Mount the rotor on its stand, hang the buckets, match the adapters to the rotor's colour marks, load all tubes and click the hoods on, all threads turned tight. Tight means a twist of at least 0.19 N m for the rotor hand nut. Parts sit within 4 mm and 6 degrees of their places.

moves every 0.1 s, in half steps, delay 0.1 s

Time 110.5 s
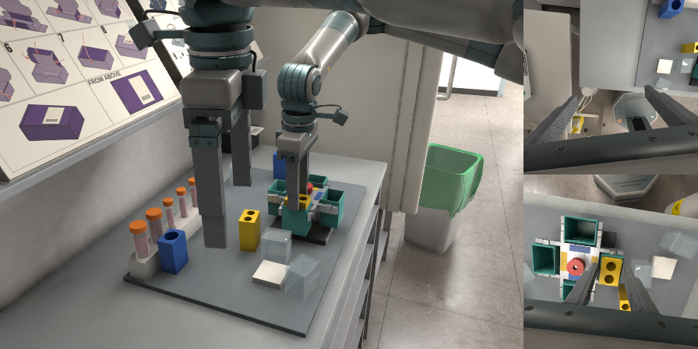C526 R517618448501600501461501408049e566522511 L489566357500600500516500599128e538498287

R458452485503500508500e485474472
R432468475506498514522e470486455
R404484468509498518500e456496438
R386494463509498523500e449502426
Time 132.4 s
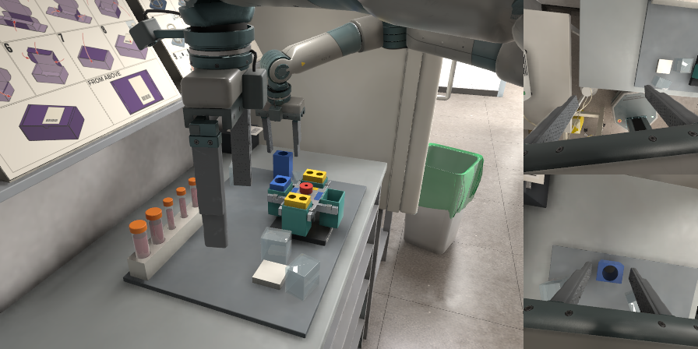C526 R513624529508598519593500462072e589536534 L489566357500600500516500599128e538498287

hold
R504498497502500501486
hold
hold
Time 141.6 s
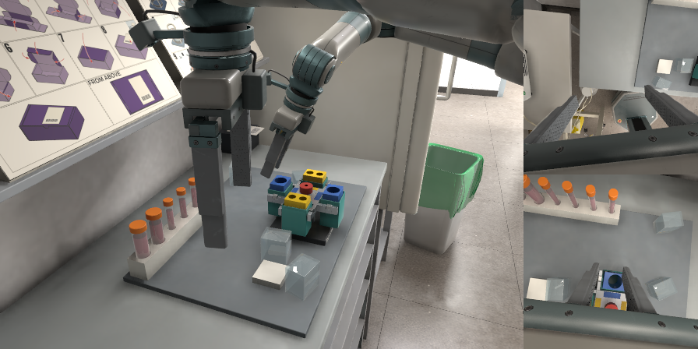C526 R499608470465593515540500592044e577527523 L489566357500600500516500599128e538498287

R378488540507500517500e463514467
R379488538507500517500e460516463
R383490538507500517500e460516461
R392494534506500514500
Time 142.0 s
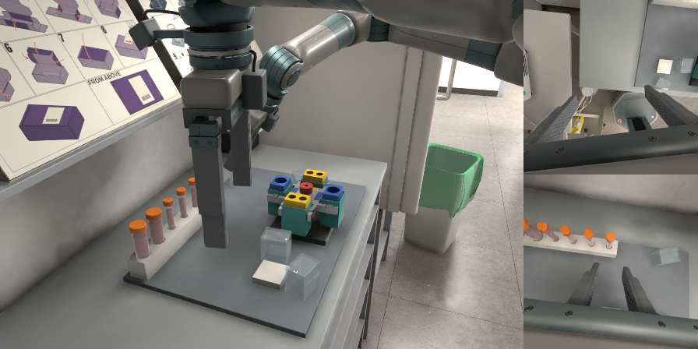C526 R477606477457588519540500592044e571529518 L489566357500600500516500599128e538498287

R416506526505498512500
R442518517503498511500
R470518509
hold
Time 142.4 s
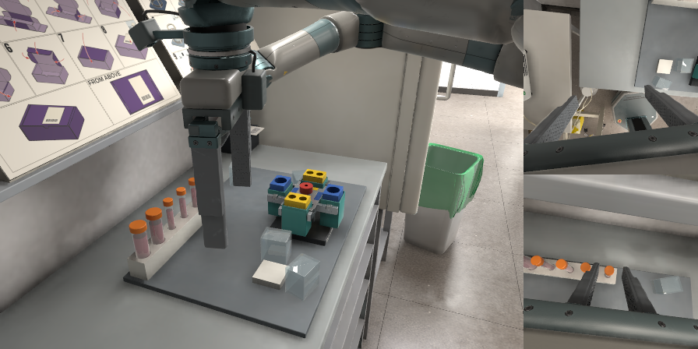C526 R461607482451585521539500592044e565532512 L488566357500600500516500599128e538498287

hold
hold
hold
R503516499500502500500
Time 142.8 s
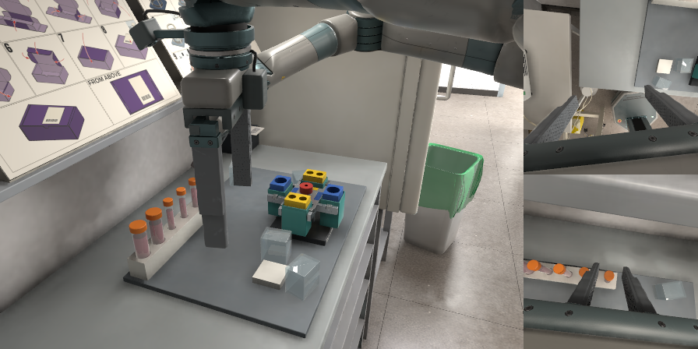C526 R459608483450584521539500592044e565533512 L489566357500600500516500599128e538498287

R503532499
R504544497
R503540499
R503528499
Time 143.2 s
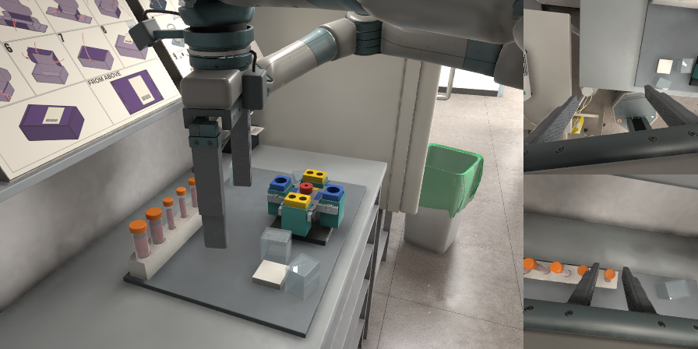C526 R459613483450584522540500592044e564536512 L489566357500600500516500599128e538498287

hold
hold
R503496499500500500486
hold
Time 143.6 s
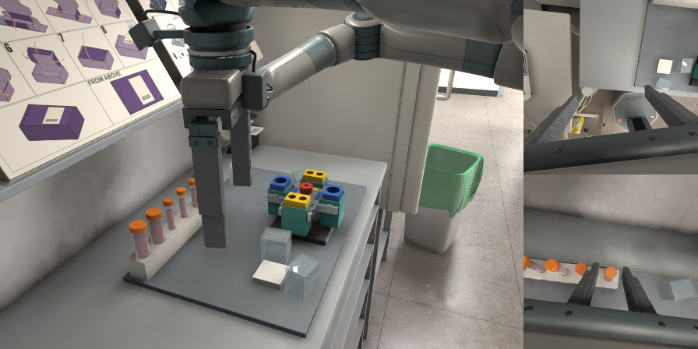C526 R459617483450584522540500592044e564538512 L489566357500600500516500599128e538498287

hold
hold
R503498499500500500487
hold
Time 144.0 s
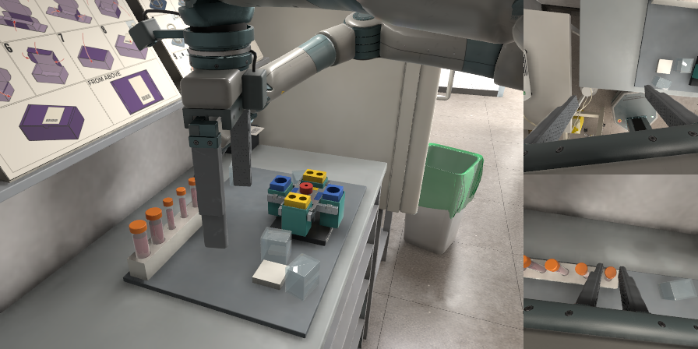C526 R459617483450584522540500592030e564538512 L489566357500600500516500599128e538498287

hold
hold
R503474499500500500496
R503452499
R503428499
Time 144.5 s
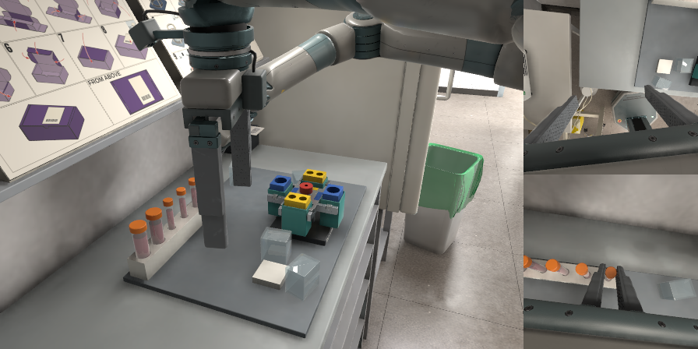C526 R459615483450584522540500592020e564537512 L488566357500600500516500599128e538498287

R509422496
R525422486500502500500
R548428473500506500500
R576440458502510501500
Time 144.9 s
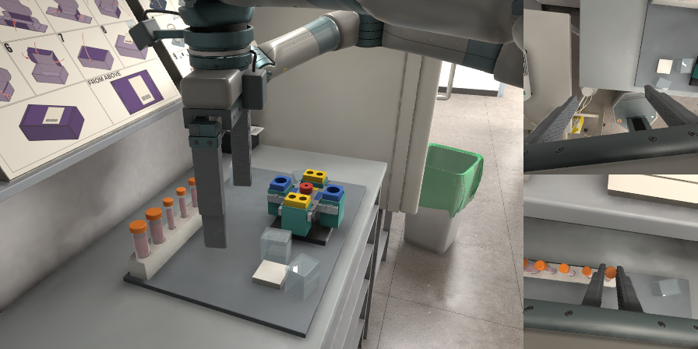C526 R461602481450584522540500591020e565531513 L489566357500600500516500599128e538498287

R597450445501512498500e515458506
R609460438501514498500e512458502
R615462436501514498500
R618464435501516498500
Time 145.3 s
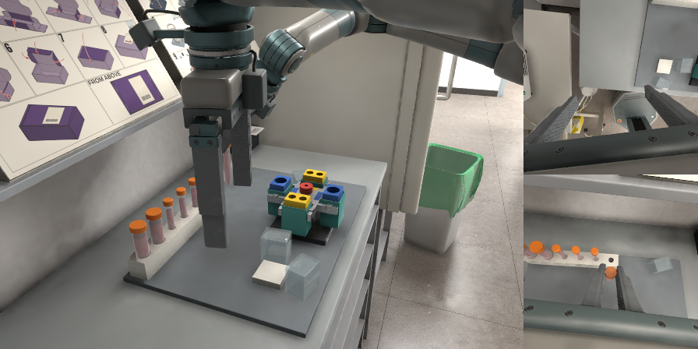C526 R478593472451583526547500588020e569523515 L489566357500600500516500599128e538498287

R618464433499516497500
R618466433499516497500
R618468435501514498500e492462473
R616476434500514500500e486462466
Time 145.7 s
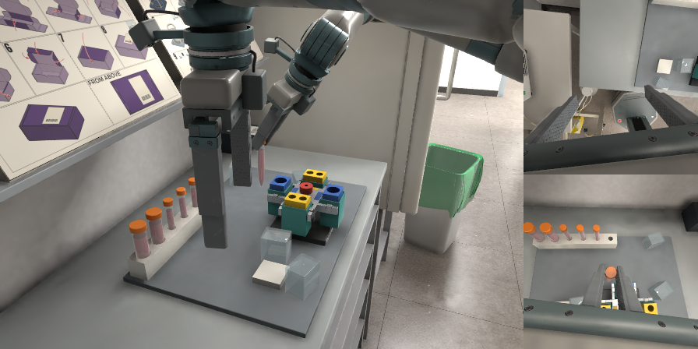C526 R498587460454584530555500583020e570516513 L489566357500600500516500599128e538498287

R611486439501514498500
R589504450499512497500
R563518465499508497500
R535520480
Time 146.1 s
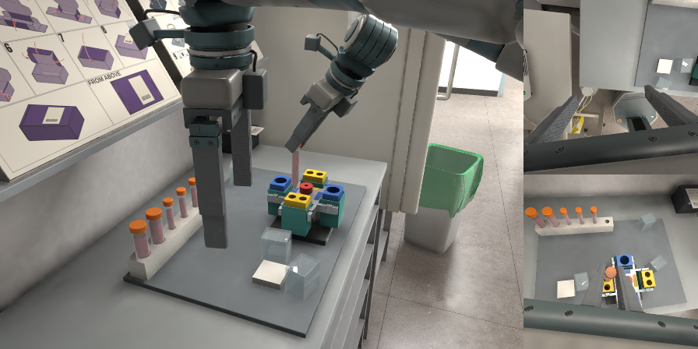C526 R516585450456583534561500579020e567510507 L489566357500600500516500599128e538498287

hold
hold
hold
hold
